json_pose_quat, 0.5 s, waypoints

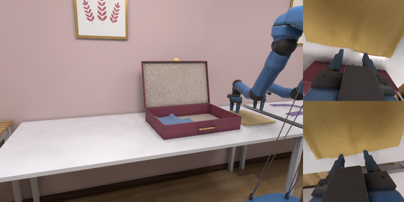R 571 -199 80, 0 0 -100, 100 1 0, 61. L 570 54 79, 0 0 -100, -100 -1 0, 61. Base. Camera -765 1233 566, 92 -30 -25, -31 -95 2
{"right": {"position": [0.571, -0.199, 0.080], "rotation": [0.002, 0.704, 0.711, 0.001], "gripper": 0.061}, "left": {"position": [0.570, 0.054, 0.079], "rotation": [0.002, -0.710, 0.704, 0.000], "gripper": 0.061}, "base": [0.000, 0.000, 0.000]}

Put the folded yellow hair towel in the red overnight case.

{"right": {"position": [0.579, -0.192, 0.023], "rotation": [-0.017, 0.706, 0.707, -0.019], "gripper": 0.064}, "left": {"position": [0.576, 0.050, 0.023], "rotation": [-0.017, -0.710, 0.704, 0.018], "gripper": 0.064}}
